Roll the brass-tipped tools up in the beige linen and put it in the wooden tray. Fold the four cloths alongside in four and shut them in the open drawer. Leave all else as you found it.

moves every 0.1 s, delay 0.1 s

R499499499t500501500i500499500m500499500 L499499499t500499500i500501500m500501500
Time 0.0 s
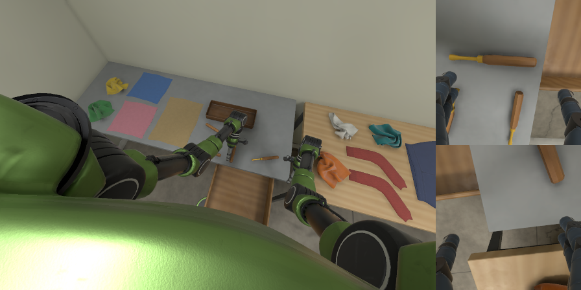C565 R609730315500600500531500595126t500425646i512574647m488574647e574643262 L521725348500600500469500405126t500575645i512426647m488426647e478639300 E518566

R499499500t500509500i500491500m500491500 L499499499500499500500t500491500i500509500m500509500
R498499501500499500500t500512500i500488500m500488500 L499499499500497500500t500488500i500512500m500512500
R496498503t500511500i500489500m500489500 L500500500500494500500t500489500i500511500m500511500
R493498504500497500500t500510499i500490499m500490499 L500500501500490500500t500489500i500511500m500511500
R491498506500496500500t500511500i500489500m500489500 L501500501500487500500t500489500i500511500m500511500
R489498508500495500500t500511500i500489500m500489500 L501500501500483500500t500489500i500511500m500511500
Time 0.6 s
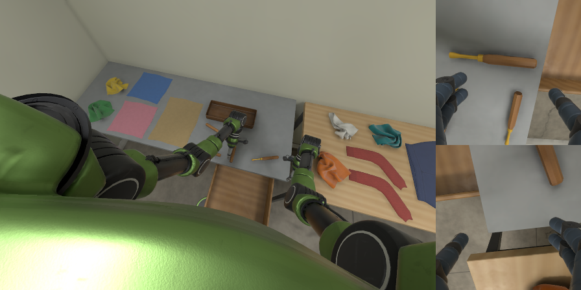C565 R608730316500600500530500595103t500439646i512559647m488559647e574643262 L521725348500600500475500403104t500561646i512440647m488440647e477639300 E518566

R488497509500495500500t500512500i500488500m500488500 L501500501500482500500t500489500i500511500m500511500
R487497510500495500500t500511500i500489500m500489500 L501500501500481500500t500489500i500511500m500511500
R487497510500495500500t500511500i500489500m500489500 L502500501500480499500t500489500i500511500m500511500
R487498510500495500500t500501500i500499500m500499500 L502500501500480499500t500489500i500511500m500511500
R488498509500495500500t500510499i500492499m500492499 L502500501501480500500t500491499i500507499m500507499
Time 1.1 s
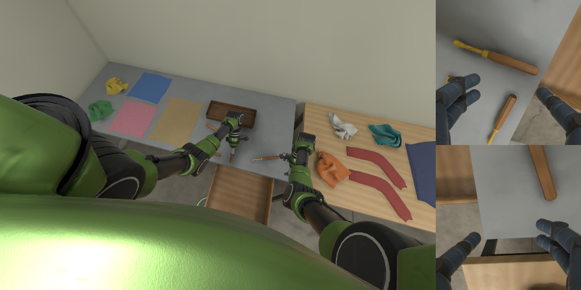C565 R604729320500600500523500597069t500456646i512542647m488542647e573642264 L522725349500600500500500400070t500544646i512457647m488457647e476640300 E518566

R488498509501495500500t500504500i500496500m500496500 L501500501500481500500t500497500i500503500m500503500
R488497510501495500500t500505500i500495500m500495500 L502500501500481500500t500491498i500507499m500507499
R487497510500495500500t500510498i500492499m500492499 L502499501500480499500t500500501i500501500m500501500
R488497510500495500500t500522495i500483497m500483497 L502500501500480500500t500501500
R488497510500495500500t500499500i500501500m500501500 L501500501500480500500
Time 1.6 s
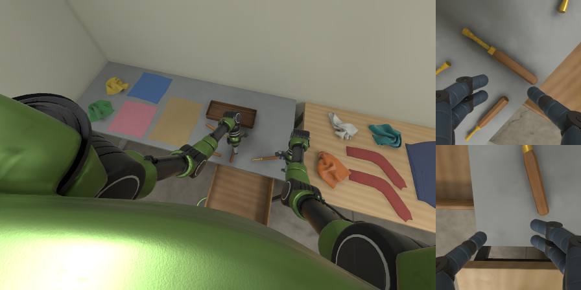C565 R599729325500600500516500599054t500464645i512535646m488535646e571642267 L523725350500600500528500404050t500533645i512466646m488466646e474641298 E518566

R488498509500495500500i500505501m500505501 L501500501501481500500
R488498510500495500500 L502500501501481499500
R487497510500495500500 L502500501500480499500
R488497510501495500500 L502500501500480500500
R488498509500495500500i500501500m500501500 L502500501500480500500
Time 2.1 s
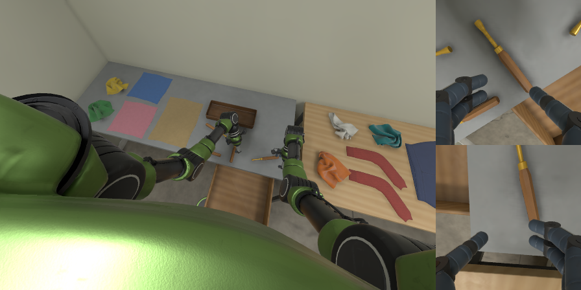C565 R594728329500600500508500600053t500464645i512535646m488535646e570640270 L524726351500600500554500416055t500536645i512465646m488465646e471643296 E518566

R488498509500495500500 L502500501500481500500
R488497510500495500500 L502500501500481500500
R488497510500495500500 L502500501500481500500
R488497510500495500500 L502500501501480500500
R488498509500495500500 L502500501501480499500
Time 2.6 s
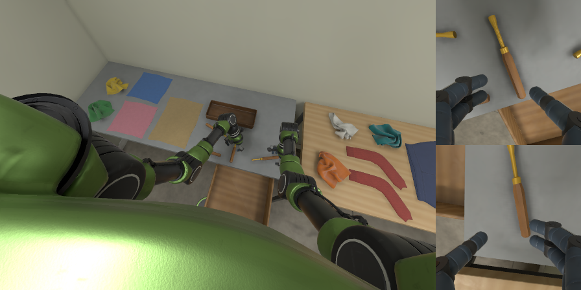C565 R589727334500600500501500600054t500464645i512535646m488535646e568639274 L526726352499600499576500435055t500536645i512465646m488465646e469644293 E518566

R487497509501495500500 L502500501501480499500
R487497509501495500500 L502500501500481499500
R488497509500495500500 L502500501500482500500
R489498509500495500500 L501500500500483500500
R492498507500496500500 L501500500501486500500
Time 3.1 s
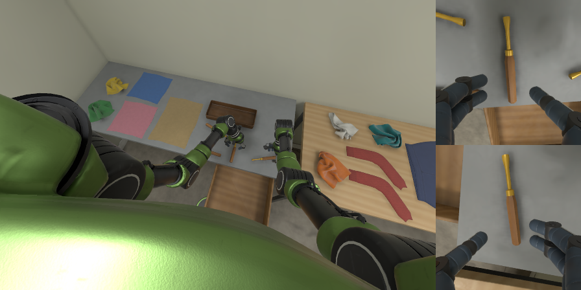C565 R584727338500600500494500600054t500464645i512535646m488535646e566637277 L527726353500600500591500459055t500536645i512465646m488465646e467646289 E518566

R494498505 L501500500501490500500
L501499500500494500500
L500499499500497500500
hold
hold
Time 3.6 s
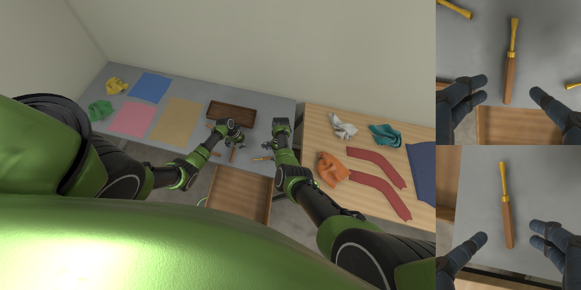C565 R582726340500600500490500600054t500464645i512535646m488535646e565636280 L527726353500600500596500472055t500536645i512465646m488465646e466646287 E518566

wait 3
R499499498 L499499499
hold
hold
R499498498
hold
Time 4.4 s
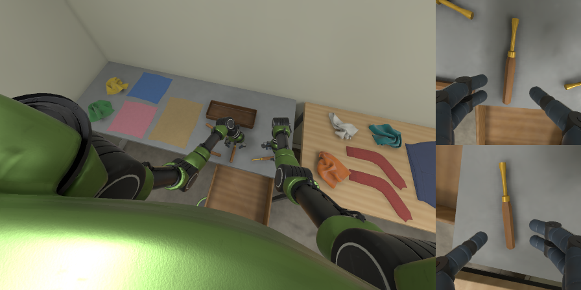C565 R582726340500600500490500600054t500464645i512535646m488535646e565636279 L527726353500600500596500473055t500536645i512465646m488465646e466647287 E518566

hold
R500499499
hold
R500500499
L500500499
R500500499
R499501499 L499501499
Re500502502 L499502499e500503501
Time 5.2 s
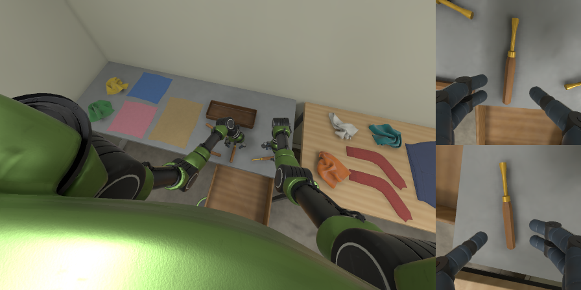C565 R582726340500600500490500600054t500464645i512535646m488535646e565636279 L527726353500600500596500473055t500536645i512465646m488465646e466647287 E518566

R499502499 L499502499e500504501
R500502499 L500503499e501504501
R500503499 L500502499e501503501
R500503499 L500503499e501503501
R500504499 L500504499e501504501
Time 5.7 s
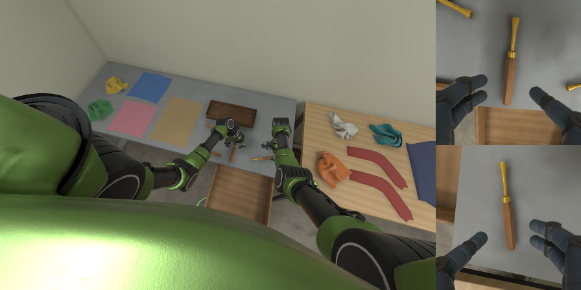C565 R582726340500600500490500600054t500464645i512535646m488535646e565636279 L527726353500600500596500473055t500536645i512465646m488465646e466647287 E518566

R500504499 L499504499e501504501
R499504499 L499505499e501505501
R499504499 L499505499e501505501
R499505499 L500505499e501505501
R500505499 L500505499e501505502
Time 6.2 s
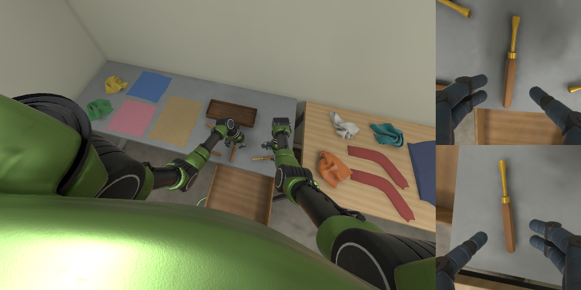C565 R582726340500600500490500600054t500464645i512535646m488535646e565636279 L527726353500600500596500473055t500536645i512465646m488465646e466647287 E518566

R500505499 L500505499e501505502
R500505499 L500506499e501506502
R500506498 L499506499e501506501
R499506498 L499506499e501506501
R499506499 L499506499e501506501
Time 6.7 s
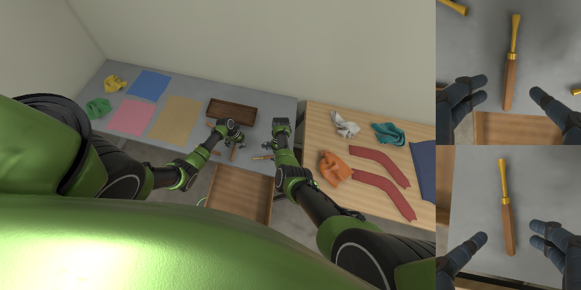C565 R582726340500600500490500600054t500464645i512535646m488535646e565636279 L527726353500600500596500473055t500536645i512465646m488465646e466647287 E518566

R499506499 L500506499e501506502
R500506499 L500506499e501507502
R500506499 L500506499e501507502
R500506499 L500506499e501506501
R500506499 L499506499e501506501
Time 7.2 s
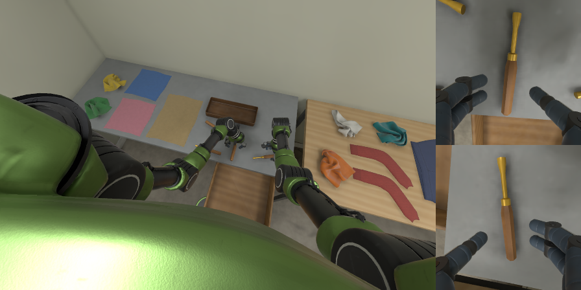C565 R582726340500600500490500600054t500464645i512535646m488535646e565636279 L527726353500600500596500473055t500536645i512465646m488465646e466647287 E518566

R499505499 L499506499e501506502
R499505499 L499506499e501506502
R499505499 L500506499e501506502
R500505499 L500505499e501506502
R500505499 L500505499e501505502
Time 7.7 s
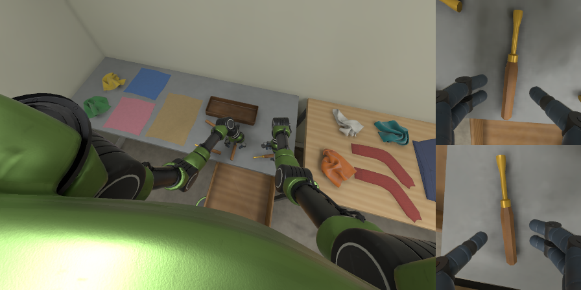C565 R582726340500600500490500600054t500464645i512535646m488535646e565636279 L527726353500600500596500473055t500536645i512465646m488465646e466647287 E518566

R500505499 L500505499e501505502
R500505499 L499505499e501505502
R500504499 L499504499e501505502
R499504499 L499504499e501504502
R499503499 L500503499e501503502
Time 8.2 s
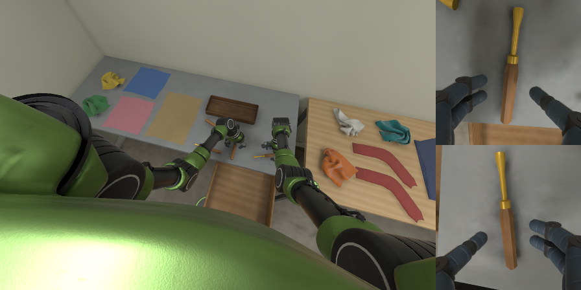C565 R582726340500600500490500600054t500464645i512535646m488535646e565636279 L527726353500600500596500472055t500536645i512465646m488465646e466647287 E518566

R499503499 L500503499e501503502
R500502499 L500503499e501503502
R500502499 Le501503502
R500502498 L500502499
hold
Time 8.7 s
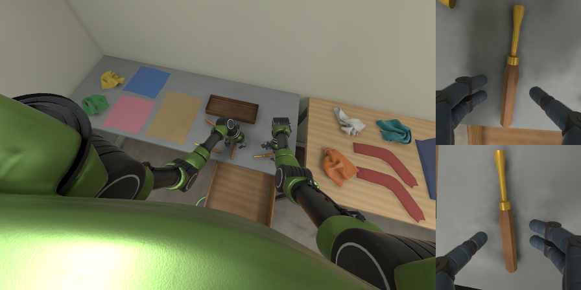C565 R582726340500600500490500600054t500464645i512535646m488535646e565636279 L527726353500600500596500472055t500536645i512465646m488465646e466647287 E518566

L499501499
R499500499
hold
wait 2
R500500499 L500500499
R500502499 L501502499
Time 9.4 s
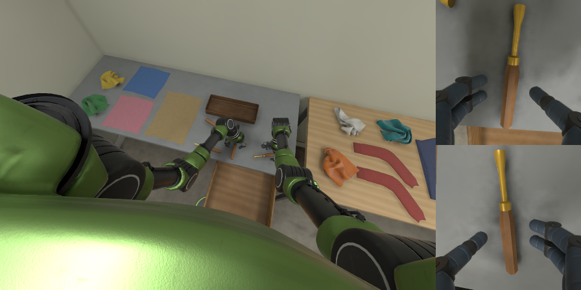C565 R582727340500600500490500600054t500464645i512535646m488535646e565636279 L527727353500600500596500473055t500536645i512465646m488465646e466647287 E518566

R500504499 L501504499
R500505499 L501505499
R500505499 L501506499
R499505499 L501505499
R499504499 L500504499
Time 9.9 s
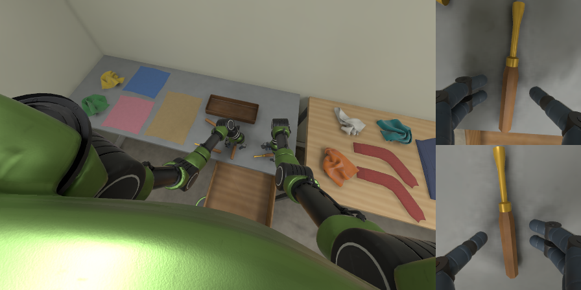C565 R582729340500600500490500600054t500464645i512535646m488535646e566635280 L527729352500600500596500472055t500536645i512465646m488465646e466646288 E518566

R499503499 L500503499
R500503499 L500503499
R500503499 L500503499
R500503499 L500503500
R500503499 L499503500
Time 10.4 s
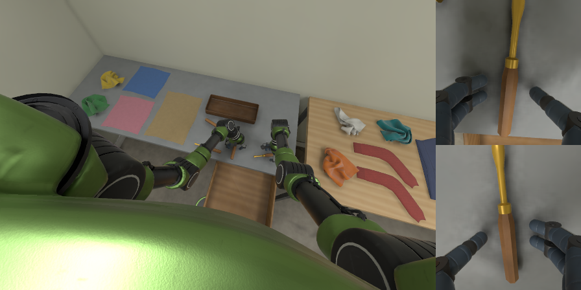C565 R582731340500600500490500600054t500464645i512535646m488535646e566634282 L528731352500600500596500473055t500536645i512465646m488465646e467646288 E518566

R499502499 L499503499
R499503498 L499503499
R499503498 L500503499
R500499499 L500499499
hold
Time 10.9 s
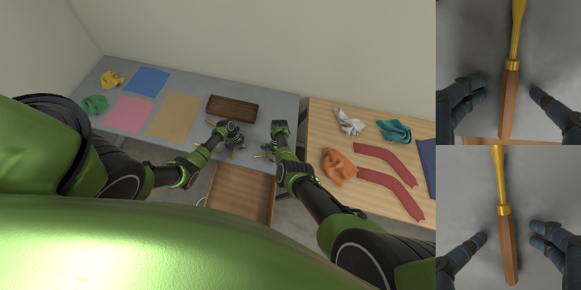C565 R582731340500600500490500600054t500464645i512535646m488535646e566634283 L528732353500600500596500473055t500536645i512465646m488465646e467646289 E518566

hold
R499499499
R499499498
Ri500501501m500501501
Rt500502500i500498500m500498500 Lt500498500i500502500m500502500
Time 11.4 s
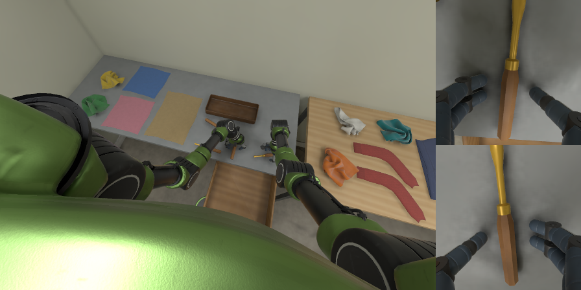C565 R582731340500600500490500600054t500464645i512535646m488535646e566634283 L528731353500600500596500473055t500536645i512465646m488465646e467646289 E518566

Rt500505500i500495500m500495500 Lt500495500i500505500m500505500
R500498498 L500498499
Rt500505500i500495500m500495500 Lt500495500i500505500m500505500
Rt500505500i500495500m500495500 Lt500495500i500505500m500505500
Rt500505500i500495500m500495500 L499499499t500495500i500505500m500505500
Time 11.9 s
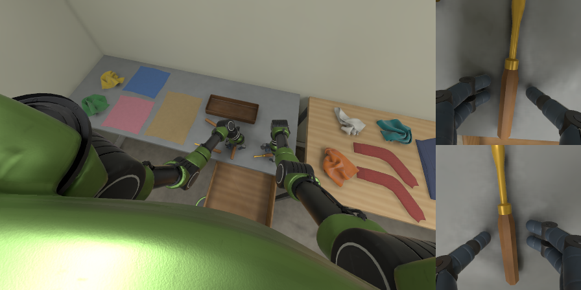C565 R582731340500600500490500600042t500470645i512530647m488530647e566634282 L528731352500600500596500473043t500530645i512471646m488471646e467646288 E518566

R499499499t500505500i500495500m500495500 Lt500495500i500505500m500505500
Rt500505500i500495500m500495500 Lt500495500i500505500m500505500
Rt500505500i500495500m500495500 Lt500495500i500505500m500505500
Rt500505500i500495500m500495500 Lt500495500i500504500m500504500
Rt500505500i500495500m500495500 Lt500495500i500505500m500505500
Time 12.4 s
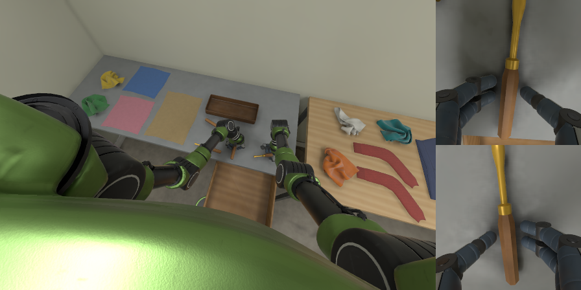C565 R582731340500600500490500600029t500477645i512523647m488523647e566634282 L527731352500600500596500473029t500523645i512477646m488477646e467646288 E518566

Rt500504500i500495500m500495500 Lt500495500i500504500m500504500
Rt500504500i500495500m500495500 Lt500495500i500504500m500504500
Rt500505500i500495500m500495500 Lt500495500i500504500m500504500
Ri500495500m500495500 Lt500495500i500504500m500504500
Rt500502499i500498499m500498499 Lt500498500i500501500m500501500
Rt500508497i500494498m500494498 Lt500493497i500505498m500505498
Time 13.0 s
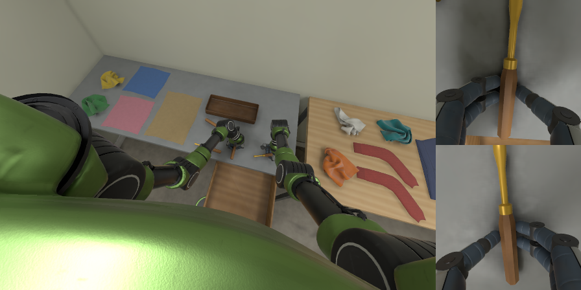C565 R582731340500600500490500600017t500482646i512517647m488517647e566634282 L528731353500600500596500473018t500517646i512482647m488482647e467646288 E518566

Rt500514494i500490496m500490496 Lt500487494i500510496m500510496
Rt500516493i500488495m500488495 Lt500484492i500512495m500512495
Ri500487495m500487495 Lt500486493
Lt500486494i500513496m500513496
R500497499 L500497499
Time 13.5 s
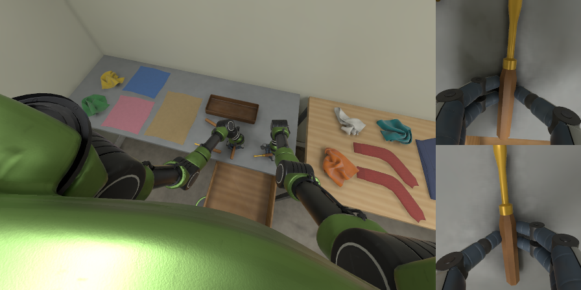C565 R582731340500600500490500600015t500484645i512516646m488516647e566634282 L527731352500600500596500473015t500515644i512483646m488483646e467646288 E518566

R500491499e501491503 L500492499e501492502
R500483499e501482503 L500483499e501483502
R499473499e500476501 L500474499e501476501
R499467499e500475498 L499468499e500473500
R499468498e500474499 L499468499e500473501
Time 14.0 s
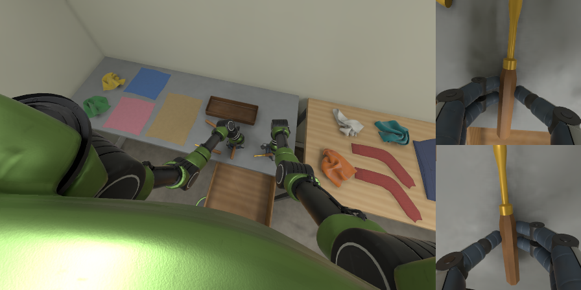C565 R582730340500600500490500600015t500484645i512516646m488516647e566635282 L528730352500600500596500472015t500515644i512483647m488483647e467647288 E518566

R500470498e500473501 L499469499e501473501
R500475499e501470505 L500475499e502472503
R500483499e502472508 L500484500e503476504
L500492500
hold
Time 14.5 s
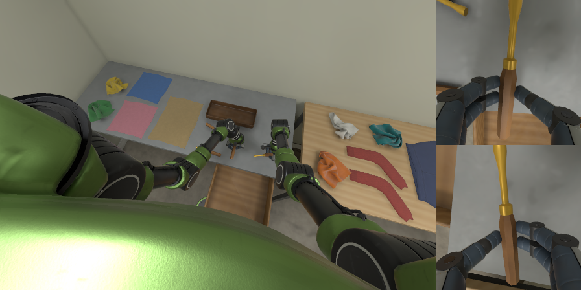C565 R582731340500600500490500600015t500484645i512516646m488516647e566635282 L528731353500600500596500473015t500515644i512483647m488483647e467647288 E518566

hold
hold
hold
B500503500
B500511500
B500522500
